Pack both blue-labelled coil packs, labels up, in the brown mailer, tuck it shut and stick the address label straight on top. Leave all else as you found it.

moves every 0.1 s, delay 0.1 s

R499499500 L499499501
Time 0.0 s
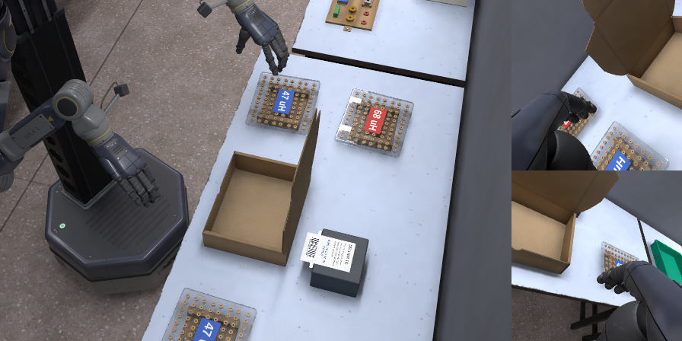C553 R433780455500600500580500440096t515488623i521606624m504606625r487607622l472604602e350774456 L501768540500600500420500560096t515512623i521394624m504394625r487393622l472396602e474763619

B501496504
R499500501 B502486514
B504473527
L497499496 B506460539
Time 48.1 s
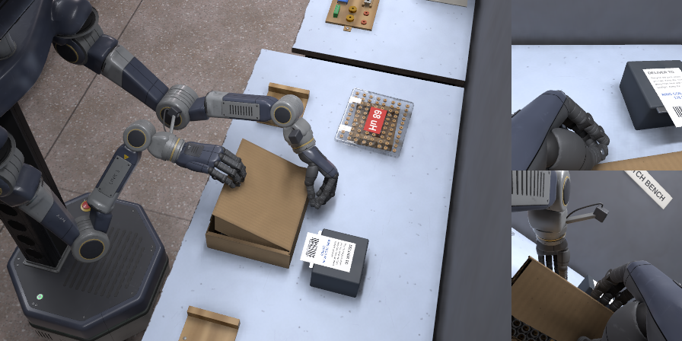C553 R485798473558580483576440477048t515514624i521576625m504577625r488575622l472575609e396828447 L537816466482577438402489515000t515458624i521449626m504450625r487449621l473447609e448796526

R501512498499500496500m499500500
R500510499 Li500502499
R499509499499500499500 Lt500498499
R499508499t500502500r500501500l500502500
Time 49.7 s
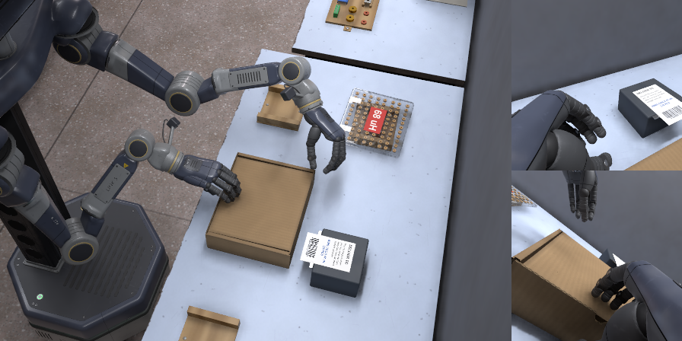C553 R480814474545588487585453475053t515512624i521579625m504582625r488577622l472578609e388832447 L539796480484581443411513543019t515470624i521437626m504436626r487437622l472434609e454789532

R500468490t500511500m500488500r500495500l500494500 L490491511500515488500
R505473487499500499500t500504500i500498500m500499500r500497500l500497500 L490492511499515488500
R515482480499500496500i500497500m500498500r500497500l500497500e512493490 L489494510499515488500
R525491473499500495500t499500500i500499500m500499500r500497500e504496486 L489496509500515489500
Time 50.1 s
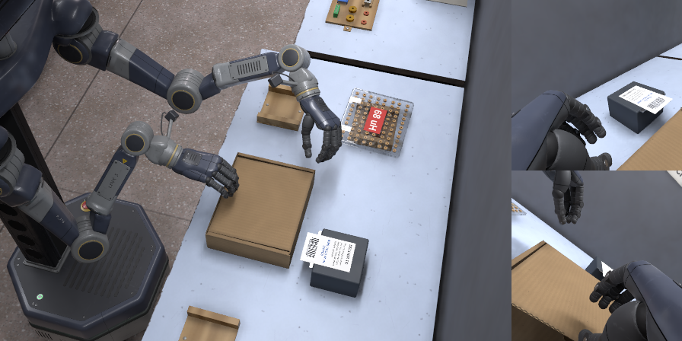C553 R481803470546588487584452476035t515522624i521572625m504572625r488572622l472573609e396828447 L535792484487583446424527559019t515470624i521437626m504436626r487437622l472434609e454791535

R530496469498500494500t500507499i500496500m500495500e501498487 L489497509500515489500
R532498469498500494500t500503500m500497500 L489497509500515488500
R532499469498499493500t500504500 L489498509500514488500
R533498468498499493500t501509498i500494499m500497499 L489498508499514488500
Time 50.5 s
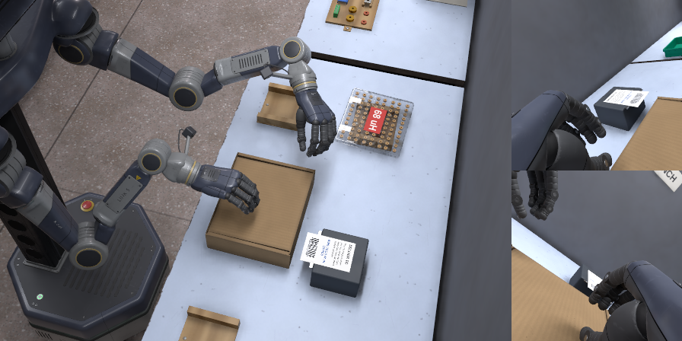C553 R496801455553583485580445477030t515525624i521569625m504570625r488569622l472571609e398827441 L530791489491585449448540576019t515470624i521437626m504436626r487437622l472434609e455791538

R532499469499500493500t500502500i500498500m500499500 L488499508499515488500
R532499469499500493500t500498500i500501500m500499500 L488500508500515488500
R533499468498499493500t499495501 L489499509500515488500
R530499471498499494500 L488499508500515488500
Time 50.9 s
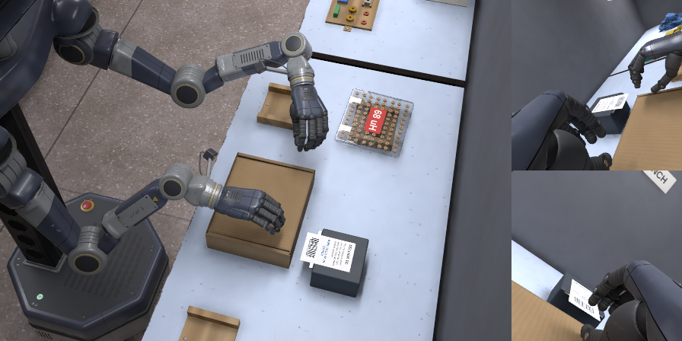C553 R511800441561577483575437479026t515527624i521567625m504569625r488569622l472571609e400825437 L526791493495586449475548584019t515470624i521437626m504436626r487437622l472434609e455791540

R518499482499500496500 L488499508500515489500
L489499508500513489500
L493498505500508493500
hold
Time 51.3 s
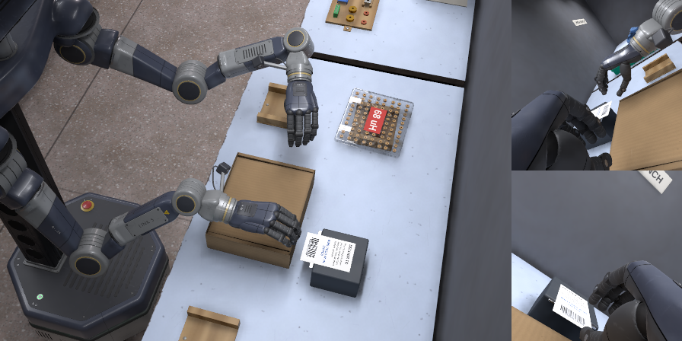C553 R518800435564574483572433480028t515525624i521568625m504569625r488569622l472571609e402823434 L522791496499587450498550587019t515470624i521437626m504436626r487437622l472434609e456790543

hold
L499500500
hold
hold
L498499500
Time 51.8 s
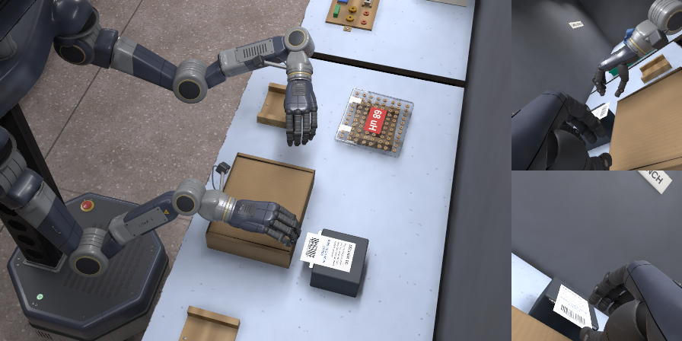C553 R518800435565574483572433480028t515525624i521568625m504569625r488569622l472571609e402823434 L522791496499587450501550587019t515470624i521437626m504436626r487437622l472434609e456789543

R499500501 L497499500
hold
hold
hold
R507505497501500502500t500502500r500498500l500498500
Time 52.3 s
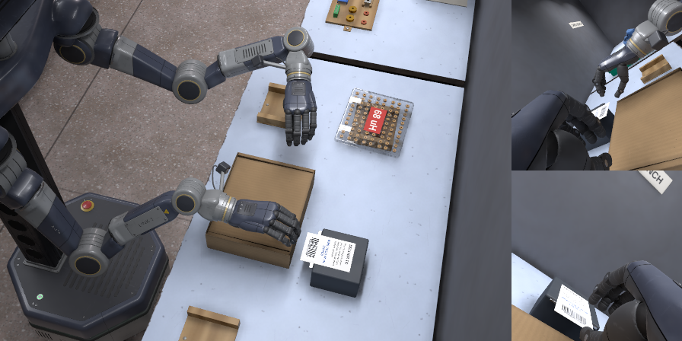C553 R518800435565574483572433480028t515525624i521568625m504569625r488569622l472571609e402823434 L522791496499587450501550587019t515470624i521437626m504436626r487437622l472434609e456790543

R516510495501500504500t501506499i500497500m500498500
R519512495501500504500t500501500i500499500m500499500
R517511495501501503500t500505499i500497499m500498499
R513509496501501502500t500499500i500499500m500499500
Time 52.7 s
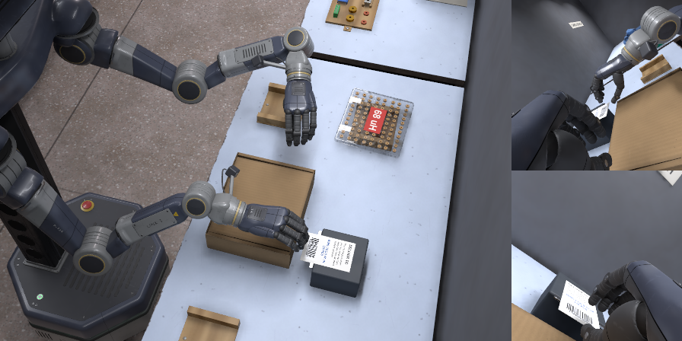C553 R524804434561578484575437479023t515529624i521567625m504567625r488567622l472569609e405820434 L522791496499587450501550587019t515470624i521437626m504436626r487437622l472434609e456790543

R509507497t500504499i500498500m500499500
R508506498t500507499i500496500m500498500
R507506498t500498501i500501500m500500501
R504503498
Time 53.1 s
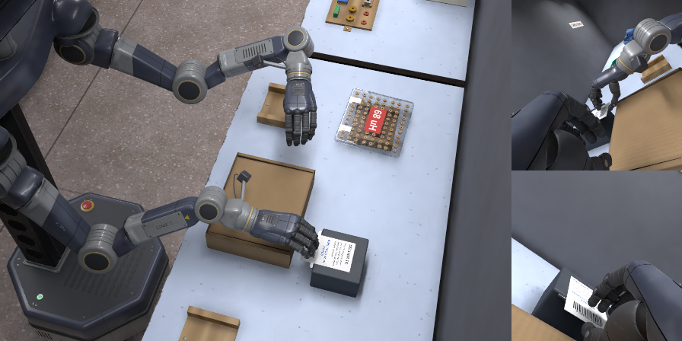C553 R529808432559579484576439478018t515532623i521564625m504566625r488567622l472569609e408817434 L522791496499587450501550587019t515470624i521437626m504436626r487437622l472434609e456790543

R501500499m500501500
hold
Rt500504500i500497500m500495499r500496500l500496500
Rt500505500m500495500r500495500l500495500
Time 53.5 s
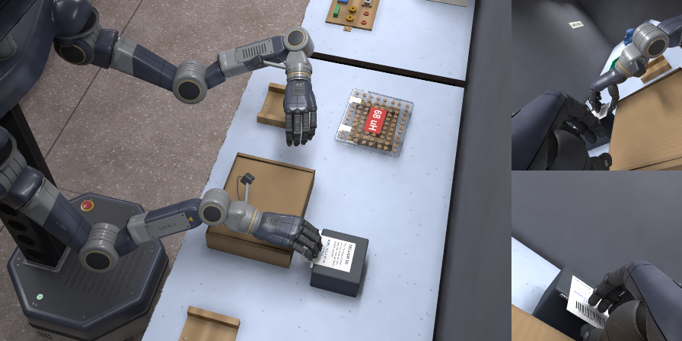C553 R530809432559579484576439478023t515528624i521566625m504566625r488567622l472569609e409817434 L522791496499587450501550587019t515470624i521437626m504436626r487437622l472434609e456790543

Rt500505500i500496500r500495500l500495500
Rt500504500i500496500m500496500r500495500l500495500
Rt500504500i500496500m500495500r500495500l500495500
Rt500504500i500496500m500495500r500495500l500495500
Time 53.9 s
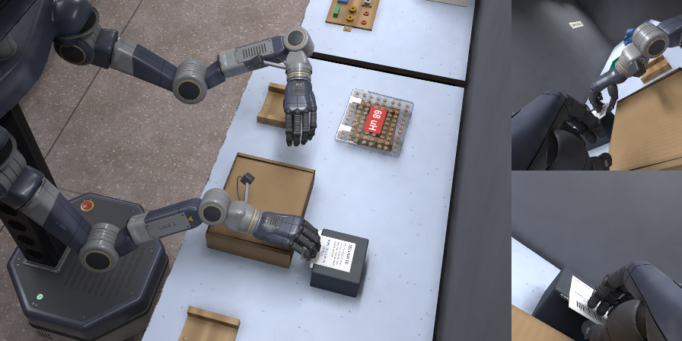C553 R530809432559579484576438478014t515533624i521563625m504561625r488562622l472564609e409817434 L522791496499587450501550587019t515470624i521437626m504436626r487437622l472434609e456790543

Rt500503500i500496500m500500499r500495500l500495500
Rt500499499i500496500m500501499r500495500l500495500
Ri500496500r500495500l500495500
Rt500505499i500499500m500498500r500499499l500499500
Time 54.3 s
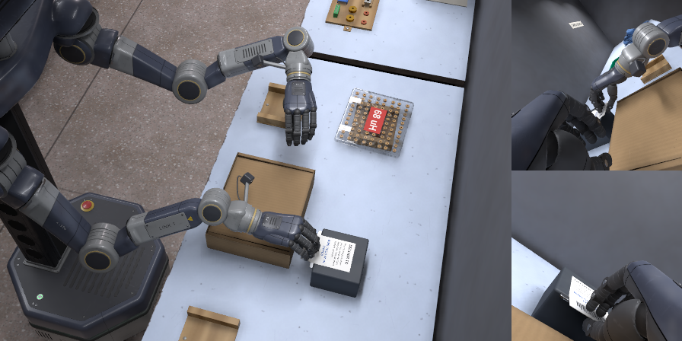C553 R530809432559579484576438478009t515535625i521558625m504560625r488555622l472557609e409817434 L522791496499587450501550587019t515470624i521437626m504436626r487437622l472434609e456790543

Rt501511498i500499499m500496500r500498499
Rt501511498i500499499l500501500
R500499499i499496498m500497499
R501491499t501508498i499495498m500495498r500497499 L500500500
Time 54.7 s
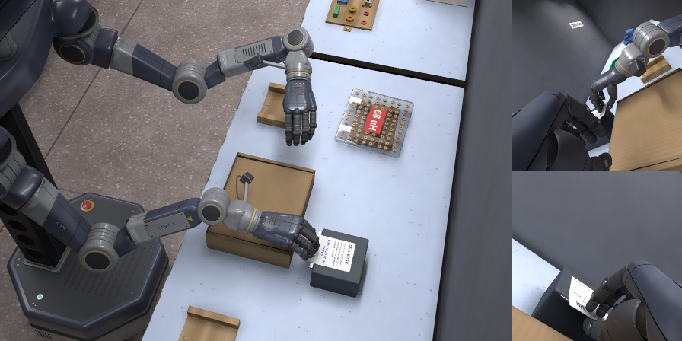C553 R530809432560579484576438479006t515538624i521558625m504559626r487555622l472556609e409817434 L521791496499587450501550587019t515470624i521437626m504436626r487437622l472434609e456790543

R502481499t501508498i499495498l500499500
R501474499t500506498i500496499m500498499r501496499e510487493
R498469500t500505498i500495498m500498499r500499500
R494463501
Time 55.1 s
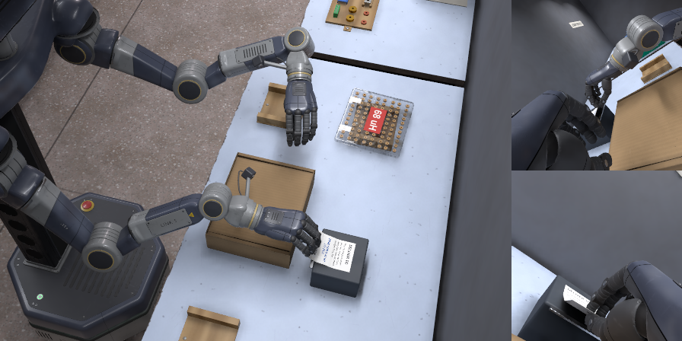C553 R531802432559579484576439478000t516543623i520555624m504556624r488552621l472555609e412814433 L522791496499587450501550587019t515470624i521437626m504436626r487437622l472434609e456789543

R491460504r500499500
R485466512499499499500i500496499r500499500
R479475520498498497500
R473487530496498495500m500498499
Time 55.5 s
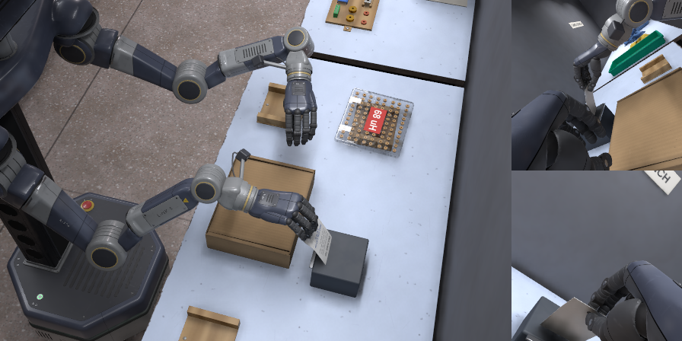C553 R527787434560578484575438479000t516543623i521554624m504556624r488551621l472555609e415809432 L522791496499587450501550587019t515470624i521437626m504436626r487437622l472434609e456790543

R468496538495498494500
R466501543495498493500
R465502543495498493500
R465502543495497494500t500505498
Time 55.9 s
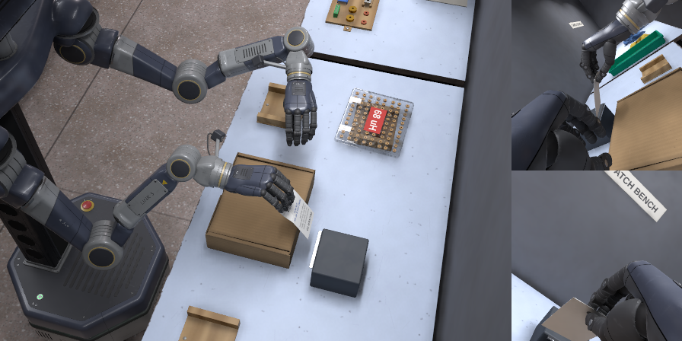C553 R515783449567571481570430486000t516543623i521554624m504555624r488551621l472555609e409817436 L522791496499587450501550587019t515470624i521437626m504436626r487437622l472434609e456790543

R468502540496497494500
R480501525498499496500m501498499
Re498501500
Rt499505499
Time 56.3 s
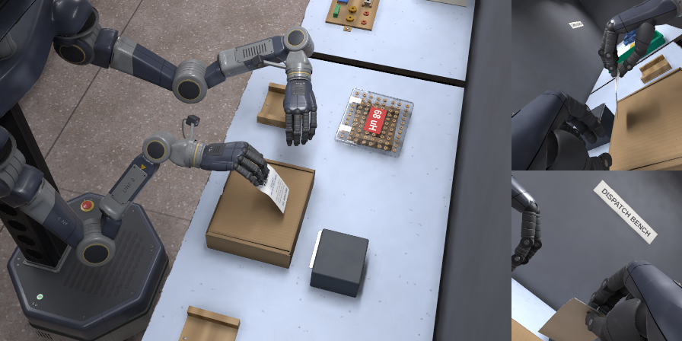C553 R502784465574564479564424492000t516543623i521554624m504555624r488551621l472555609e402824442 L522791497499587450501550587019t515470624i521437626m504436626r487437622l472434609e456789543

R500500499
hold
Rm500497499l500499500
R499504500503501499500r500499500 L496502491
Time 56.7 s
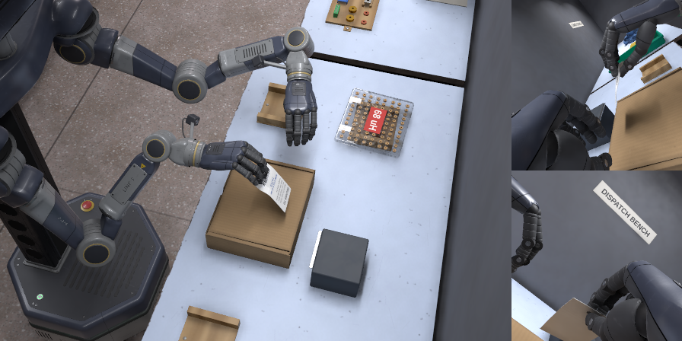C553 R503784465574564479564424492000t515543623i521554624m505555624r488551621l472555609e402824441 L522791496499587450501550587019t515470624i521437626m504436626r487437622l472434609e456789543

R499512499509503497500 L492508474
R498518499510504497500t500506498i500495499 L489512462
R497519500 L488513459
R494517502 L489512460
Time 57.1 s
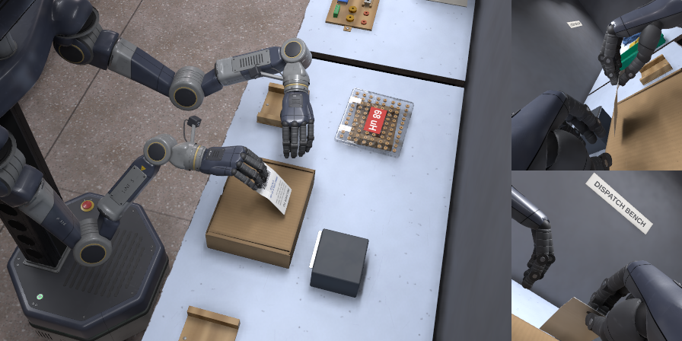C553 R502788465575564482562423482000t515543623i521554625m504555624r488550621l472554609e399826443 L519794487499587450501550587019t515470624i521437626m504436626r487437622l472434609e454793538

R490515503 L489512460
R488513503 L489512463
R488513503500500502500 L490511468
R489514503501500503500 L492511474
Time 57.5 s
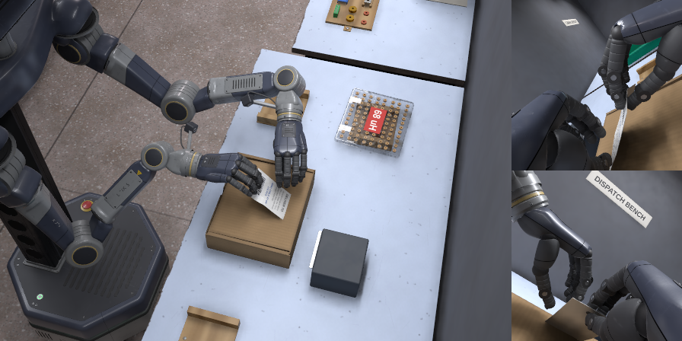C553 R500795466575564483561423481000t515542623i521554625m504555624r488550621l472554609e392830444 L515799471499587450501550587019t515470624i521437626m504436626r487437622l472434609e450797530

R490515503502500504500 L493512479
R492515503502500506500 L495513486
R493516502502500509500 L497515495
R495512501502500508500 L499515500
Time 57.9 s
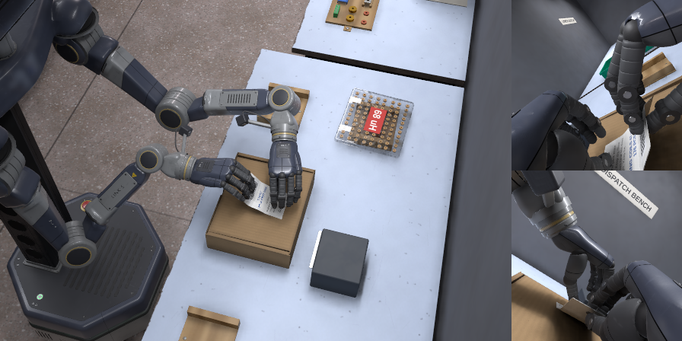C553 R495802467570569484566428479000t515542623i521554625m504555624r488550621l472554609e388832445 L512806460499587450501550587019t515470624i521437626m504436626r487437622l472434609e447799527

R497505501 L500511501
Rt500504499i500498499m500498500 L499510500t500504501
Rt500501500i500499500m500501500 L499509499t499507502
Rt500499500i500502500m500502500r500502500l500502500 Lt499510503
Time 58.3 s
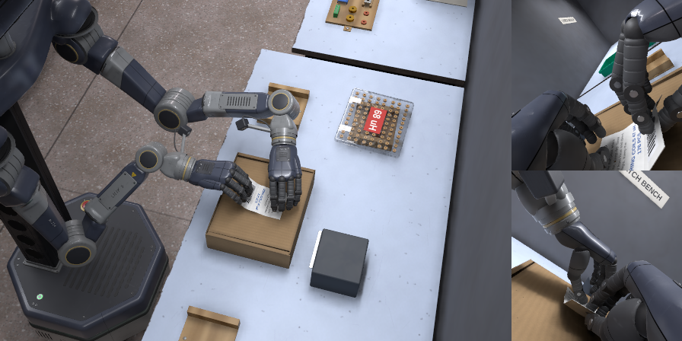C553 R493806468565574485571433478000t515542624i521554625m504555624r488550621l472554609e388832445 L512809460500586450501550586011t516463622i521437626m504436626r487437622l472434609e446800527

Rt500497500i500503500m500503500r500503500l500503500 Lt499512503
Rt500496500i500504500m500504500r500505500l500505500 Lt498514504
Rt500493500i500505500m500504500r500509500l500507500 Lt498515504
Rt500492500r500509500l500507500 Lt498517504
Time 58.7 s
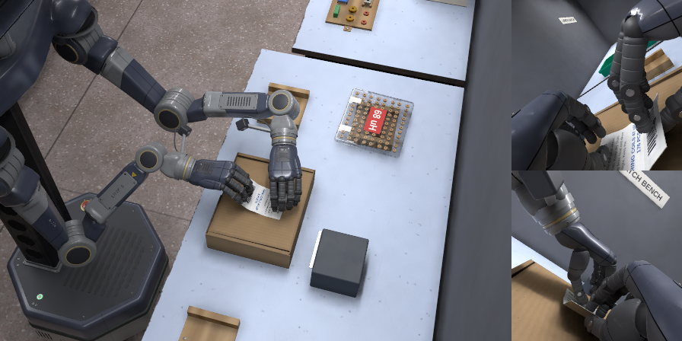C553 R493806468565574485571433478003t515540624i521557625m504558624r488553621l472557609e388832445 L513809460500586450501550586011t516462622i521437626m504436626r487437622l472434609e446800527

Rt500492500m500502501l500505500 Lt498518504
Rt500493501 Lt497519503
Lt497520503
R496498501500500502500t499494500i500503500m500502500r500502500l500502500 Lt497521503
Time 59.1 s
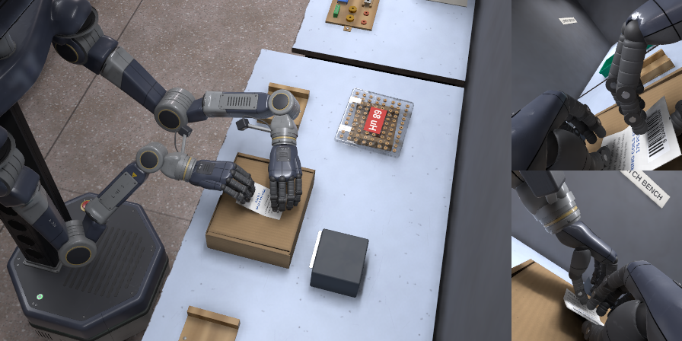C553 R494806468565574485571433478013t516532624i521560625m504561625r488561621l473563609e388832445 L513808460500586450501550586012t516463623i521437626m504436626r487437622l472434609e447800527

R492497502500501507500 Lt497522503
R487496504501501511500t499497500l500502500 Lt496522503
R487497504501501512500t500502500 Lt496523503
R491498503501501509500 Lt496524503
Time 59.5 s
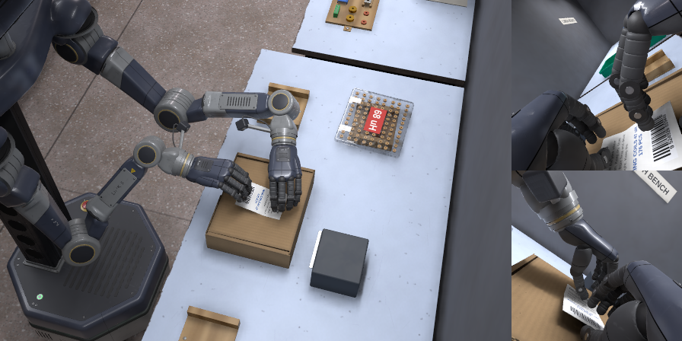C553 R490805469558580485577440477021t515527624i521563625m504563625r487563621l473565609e392831446 L512808460500586449501551586014t516465623i521437626m504436626r487437622l472434609e446800527

R496499502500500505500t500503500 Lt496525503
R499500500
R500500499500500500500 Lt496526503
Lt496526502
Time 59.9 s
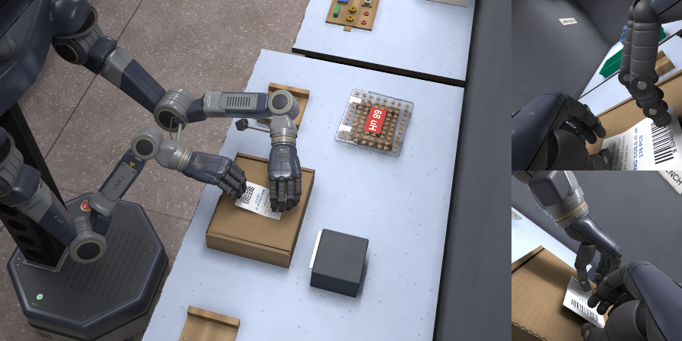C553 R487805470551585485582447476019t515530624i521563625m504563625r487563621l473566609e395829446 L512808460500586449501551586014t516466624i521437626m504436626r487437622l472434609e446800527

R502499500502500503500 Lt496527502
R504498500504500509500
R506497500506499513500 Lt496527502
R506497501507499514500 Lt496528502
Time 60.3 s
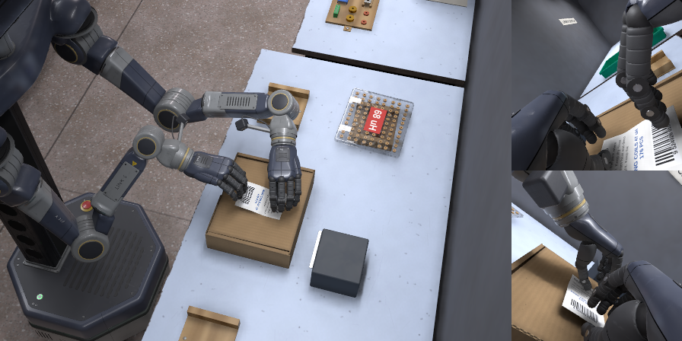C553 R488805469546588488584453475018t515530624i521563625m504563625r487563621l473566609e398827447 L512808460500586449501551586016t515467624i521437626m504436626r487437622l472434609e446800527

R506498501507499514500
R506499500507499514500
R506500500507499514500
R506501501507499514500e519482499 Lt495529501
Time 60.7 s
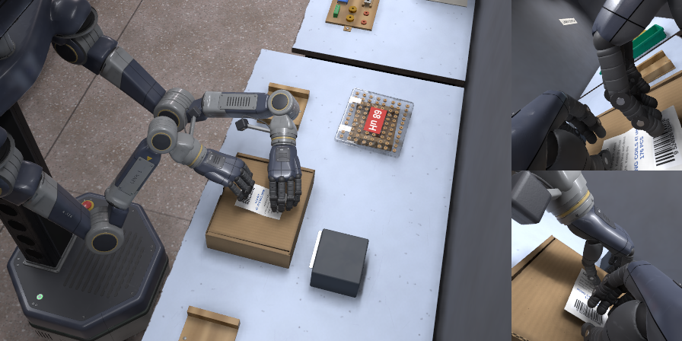C553 R490804470526597498593475472018t515530624i521563625m504563625r487563621l473566609e409819448 L512808460500586449501551586016t516467624i521437626m504436626r487437622l472434609e446800527

R506502500507499514500
R506503499507499514500
R504508501505499511500
R502516501502499505500
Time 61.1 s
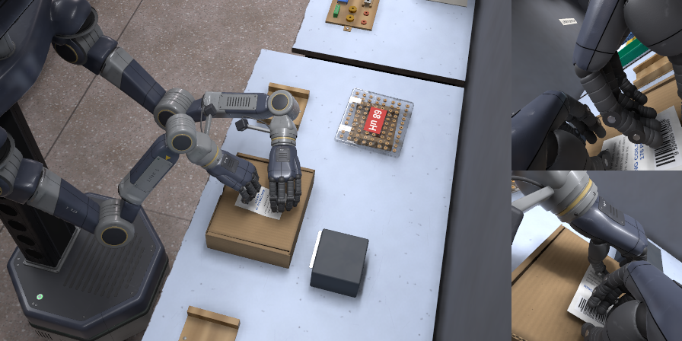C553 R491805470507599508596495472018t515530624i521563625m504563625r487563621l473566609e417812448 L512808459500586449502551586016t515468623i521437626m504436626r487437622l472434609e446800527

R500517500 L500502506
R500510500 L500485513
Rm499503502 L502475525t497532500i500494500m500494500r500493500l500494500
Rr500501501 L504475538500498500500t500515499
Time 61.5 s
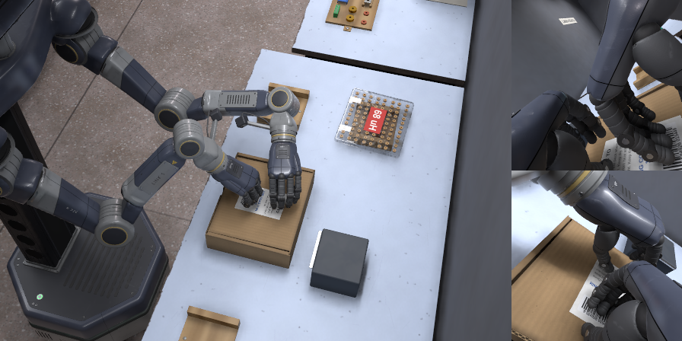C553 R492810471500599511596503474016t515530624i521563625m505561624r488563621l473566609e416813448 L512806461500587450501550587026t513477625i521437626m504436626r487437622l472434609e447799527

R500500500i499502501m499505503r500502501 L505479546499497500500t503488500
R501490498m500506503 L506482548500497500500t504478500
R510486495m500506503 L507483548500496500500t503479500
R522489493m500501500 L505482548500496500500
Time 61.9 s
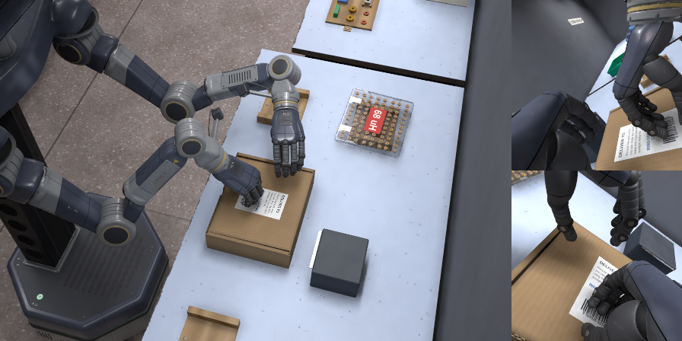C553 R493808470499599511596503473018t515530624i521563625m504564626r488564622l473566609e417811449 L515796480502587450498550587041t513487625i521431626m504431626r487430622l473428609e450799534

R522501493i501500500m500499499 L501482548500495500500t501506500i500489500m500489500r500490500l500489500
R513514496m500498499 L496483547500492500500t500513500i500485500m500485500r501487500l500487500
R504516498r500499500 L488485546500488500500r500487500
R499508499 L480485544501485500500l500495500
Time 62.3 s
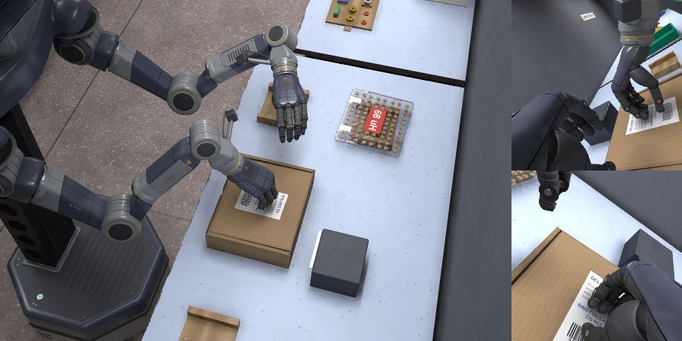C553 R501809468499599511596504473019t515530624i521564625m504564625r488564622l473566609e420807448 L516788502506586450490551586047t515484625i521422626m504422626r487422622l472419610e451800542

R498501499 L482488533501487501500l500497500
R501492498 L491495515500494501500
R510487495
R522490492
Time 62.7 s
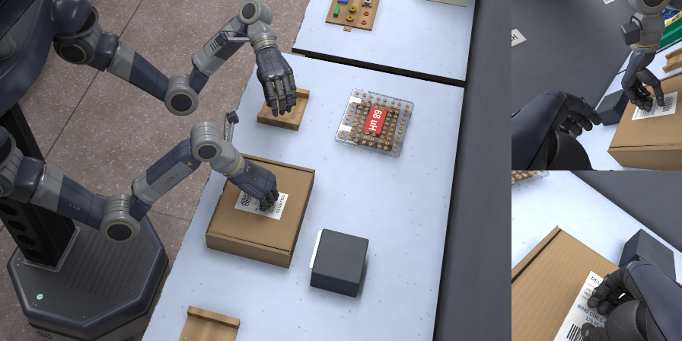C553 R501809468500599511596503473018t515530624i521563625m504563625r488563622l473566609e420807448 L510784516515587452475550583060t515490625i521416626m504416626r487415622l472413609e448805546

R522501493
R512513496
R503515499
R500508499
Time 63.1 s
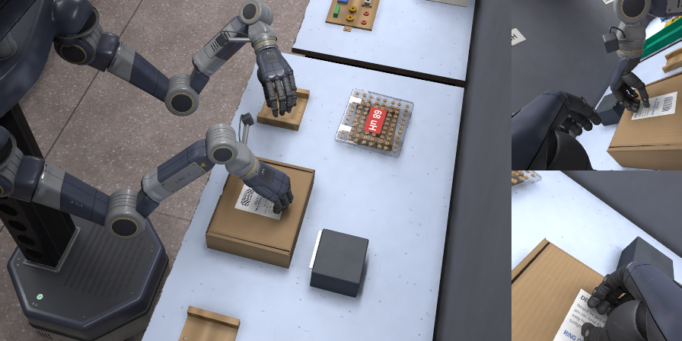C553 R510809465499599511596504473018t515530624i521563625m504564625r488563622l473566609e423802448 L510784516514587452475550583060t515491625i521416626m504416626r487415622l473413609e448805546

R498501500r500501500
R498490500
R493481494499501499500t500491500i500509500m500513502r500510500l500509500
R483477485497501495500t500484500i500516500m500517500r500511500l500515500
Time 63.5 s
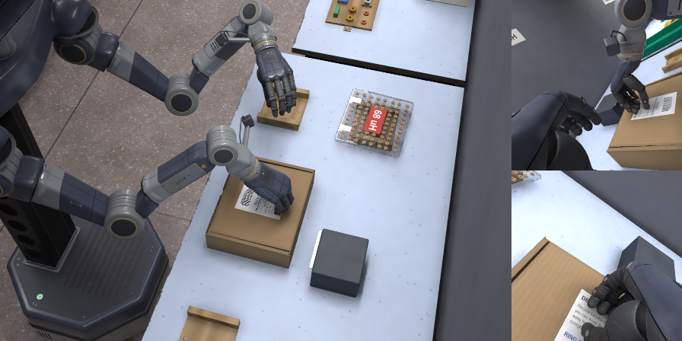C553 R510808465500599511596503473018t515530624i521563625m504563625r488564622l473566609e424802448 L510784516514587452475550583060t515491625i521416626m504416626r487415622l473413609e448805546

R473480477496500492500r500512500l500514500
R469482472495500491500r500509500
R469482470494501490500m500502500
R469482470494501490500
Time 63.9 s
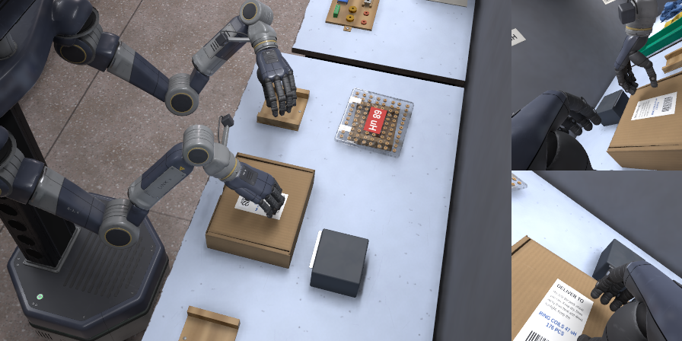C553 R503800457509599506596493473048t515516624i521578625m504579625r488576622l472581609e420807443 L510784516514587452475550583060t515491625i521416626m504416626r487415622l473413609e448805546

R468483470494500490500
R468483470494500490500
R468483470494501491500
R468483470494501491500
